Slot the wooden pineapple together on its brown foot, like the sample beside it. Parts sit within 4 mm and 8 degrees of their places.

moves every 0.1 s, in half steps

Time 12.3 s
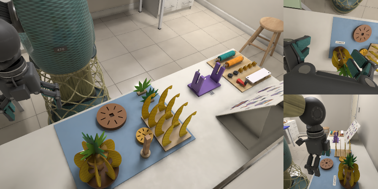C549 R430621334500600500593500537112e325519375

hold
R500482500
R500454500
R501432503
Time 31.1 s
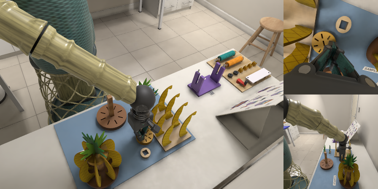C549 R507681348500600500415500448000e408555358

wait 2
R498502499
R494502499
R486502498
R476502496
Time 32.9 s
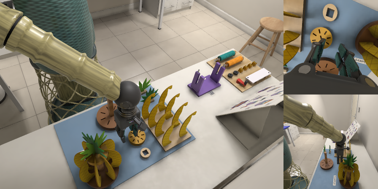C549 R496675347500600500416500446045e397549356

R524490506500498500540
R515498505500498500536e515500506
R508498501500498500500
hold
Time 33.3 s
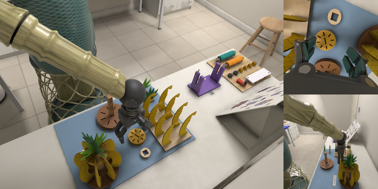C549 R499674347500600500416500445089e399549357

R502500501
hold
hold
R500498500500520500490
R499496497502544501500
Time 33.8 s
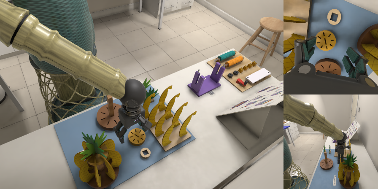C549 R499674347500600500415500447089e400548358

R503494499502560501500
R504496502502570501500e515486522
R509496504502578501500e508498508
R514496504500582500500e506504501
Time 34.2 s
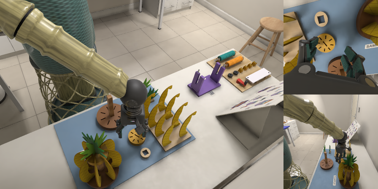C549 R500673347500600501400500493079e403546361

R514498504501584498500e505506498
R514502504503586499500e502508495
R514504504503582499500e505508498
R512504503501574498500e502508495
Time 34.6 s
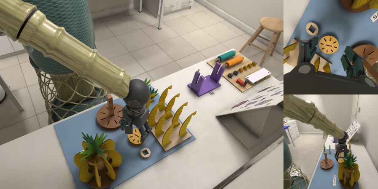C549 R503673348502600503421500561079e404547361

R510506502501564498500e504502500
R506506501501550498500e512494512
R504508502500528500500
R502508501
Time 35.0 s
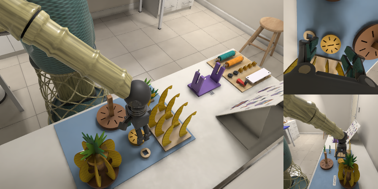C549 R505675349504600502449500586079e406547362

hold
hold
hold
hold
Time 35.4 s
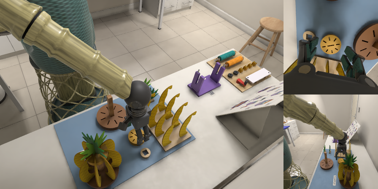C549 R505675348504600502449500586079e406547362

R500512500
R498524499
R498534499
R497536501
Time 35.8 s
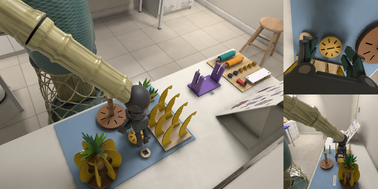C549 R504681348503600502449500586079e408550361

R499530502
R500520500
R500512500
R500506500500500500460
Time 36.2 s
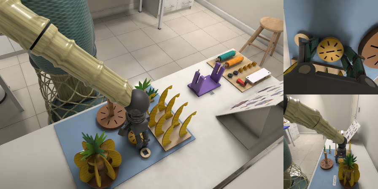C549 R504685348503600502449500586079e410552361

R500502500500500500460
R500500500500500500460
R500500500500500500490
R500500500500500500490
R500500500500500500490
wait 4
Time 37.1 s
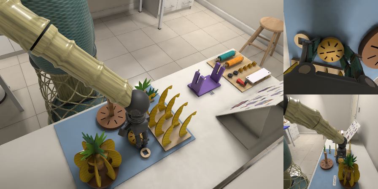C549 R504685348503600502449500586070e410552361

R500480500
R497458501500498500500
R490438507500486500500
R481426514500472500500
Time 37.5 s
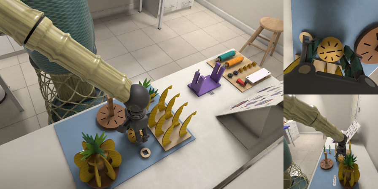C549 R504677349503600502445500583071e406548361

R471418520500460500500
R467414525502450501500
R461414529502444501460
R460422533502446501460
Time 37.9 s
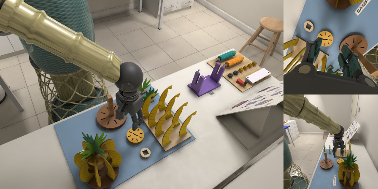C549 R496659354503600503419501558057e391540360

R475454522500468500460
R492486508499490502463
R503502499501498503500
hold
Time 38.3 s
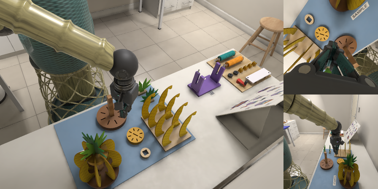C549 R493653357502600503411500546000e386538359

R498500499
hold
hold
R512524492500514500540
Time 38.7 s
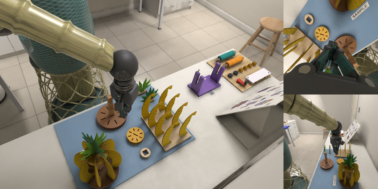C549 R493653357502600503411500546000e386539359

R522550484500530500540
R531566479500540500540
R535570476500542500540
R531566479499540497540
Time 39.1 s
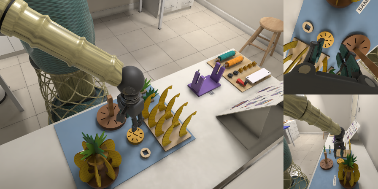C549 R499666352502600503427499568052e396544359

R526558481499534497530
R516536489500520500500
R505518498
hold
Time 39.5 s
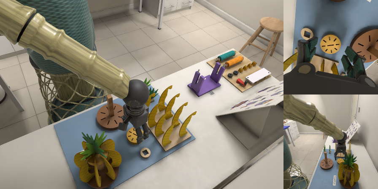C549 R503675350503600503439499579082e403548359

hold
hold
hold
R500512500
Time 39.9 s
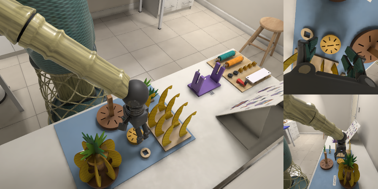C549 R503675350503600503439500579082e403548360

R500524500
R502534501
R502536501
R500532500
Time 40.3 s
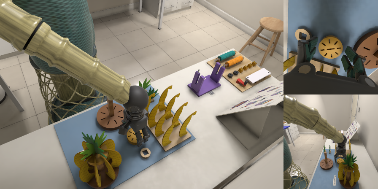C549 R503683350503600503439500579082e406552358

R498522499
R500512500
R500506500498500499460
R500502500500500500460
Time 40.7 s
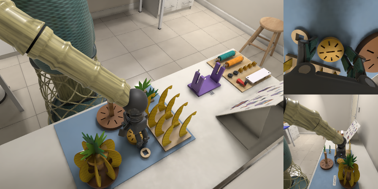C549 R503685350503600502439500579077e407553358

R500500500500500500460
R500500500500500500460
R500500500500500500490
R500500500500500500490
R500500500500500500490
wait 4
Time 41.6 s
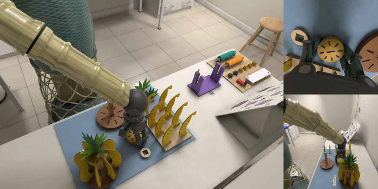C549 R503685350503600503439500579070e407554358

R500480500
R499458502500498500500
R490438507500486500500
R482426512500474500500
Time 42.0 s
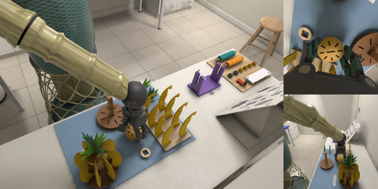C549 R502675351503600503433500574070e403550358

R474418519500462500500
R468412523502454501500
R461414529502448501500e434466497
R458416532501444503500e433468499
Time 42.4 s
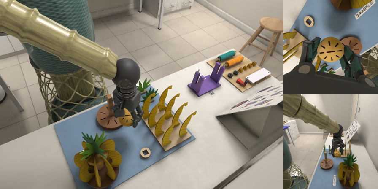C549 R494656356502600503411501545070e389541358

R453426538501444503500
R450438544501446503500
R448456549502448501500
R448472554502452501500
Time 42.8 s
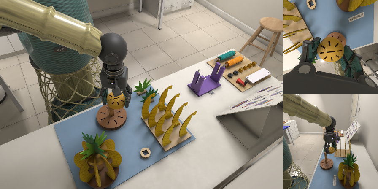C549 R483644366501600504400500506070e374537357

R452490551501460503500
R462504542501470503500
R478510525502484501500
R492508508
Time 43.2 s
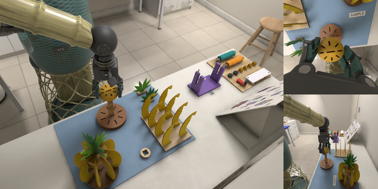C549 R476644373499600504401500487070e368536356

hold
hold
hold
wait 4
R502502501
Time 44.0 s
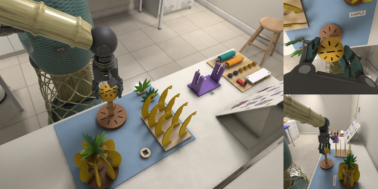C549 R476644373499600504401500488070e368536356

R502506501
R503508499
R503508499
R502508501
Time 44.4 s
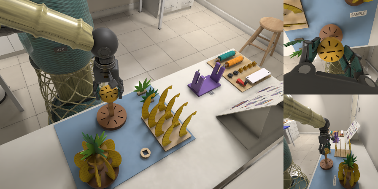C549 R476646373499600504401500488070e369537355

R502506501
R500506500
R500506500
R500506500
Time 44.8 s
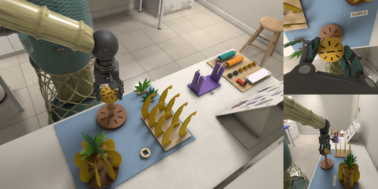C549 R476648373499600504401500488070e370537355

R500508500
R500508500
R500508500
R499506502
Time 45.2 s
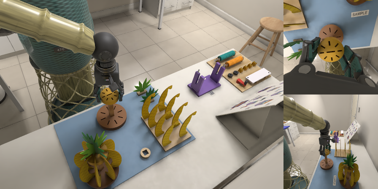C549 R476650373499600504401500488070e370538354

hold
hold
hold
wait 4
R500500500500500500516
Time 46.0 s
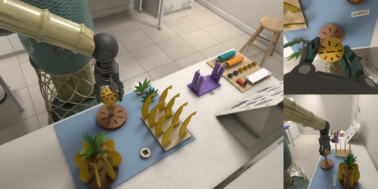C549 R476650373499600504401500488070e370538355

hold
hold
hold
hold
hold
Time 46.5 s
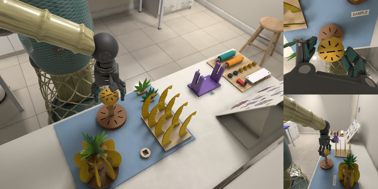C549 R476650373499600504401500488086e370538354

R500478500
R502458501500496500460
R513458499498478499460
R527470499498460499460
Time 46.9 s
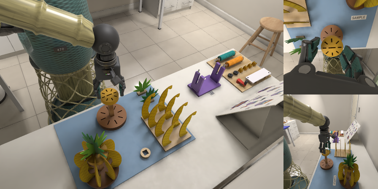C549 R478642373499600503403500476061e369537355

R538482497499442502460
R545486496497428501477
R550490496498420499500
R554494497501414498500
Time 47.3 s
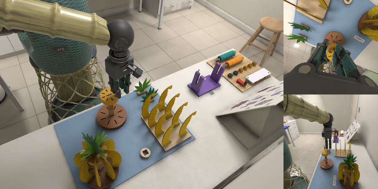C549 R488639372498600501431499428025e375545350

R556500496501410498500
R557502494498410499500
R556502496498410499500
R554504497499412497500
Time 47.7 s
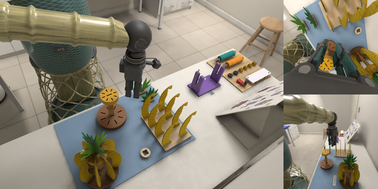C549 R501639371498600500493499400025e386557345

R552506496501416498500
R547506497501424498500
R538508499501436498500
R529508499501450498500
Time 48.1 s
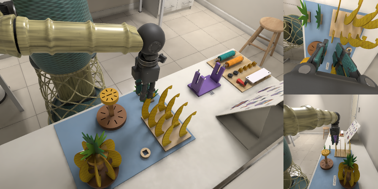C549 R510641370499600500546500411025e394567343

R516508498499472497500
R506508501
hold
R497500501500500500500
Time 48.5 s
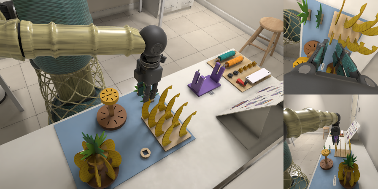C549 R512642370500600499553499415025e396569343

hold
hold
R502518501
R500540500
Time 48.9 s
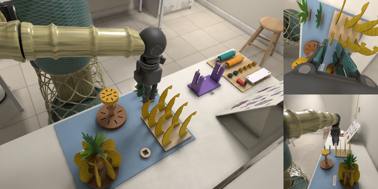C549 R512645370500600499553499415025e396570342

R498556499
R497560497
R499550497
R500534500
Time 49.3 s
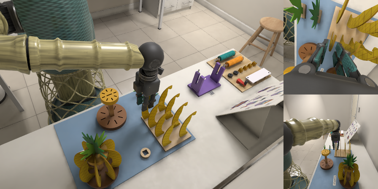C549 R512657370500600500553499415025e397575340

R499520502
R500510500500500500475
R500504500
hold
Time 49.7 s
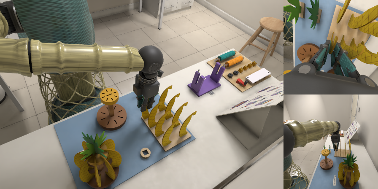C549 R511659370500600500553500415003e397577340

hold
hold
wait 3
R500478500
R497458503
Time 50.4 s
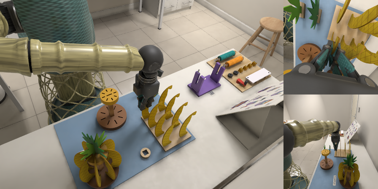C549 R512657370500600500553499415002e397576340

R484458517500506500500
R470470533500514500500
R457476544500520500500
R447482551500524500500
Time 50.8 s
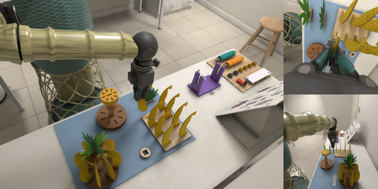C549 R505650376501600499544499410002e392569341

R437488553502526501500
R429492552502528501500
R422496544502532501500
R417498536502532501500
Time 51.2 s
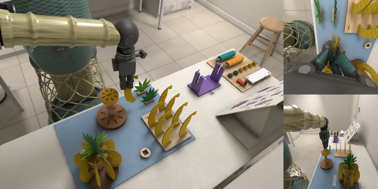C549 R490648387501600499524499403002e382560342

R412500523502530501500
R409502508501530503500
R410506491501530503500
R415508480502530501500
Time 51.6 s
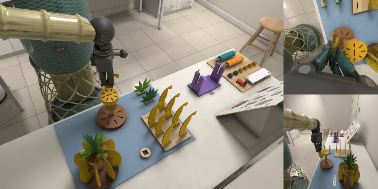C549 R470648389501600499501499400002e365555341

R422510468502528501500
R432510461499526502500
R448510460499522502500
R465510465500516500500
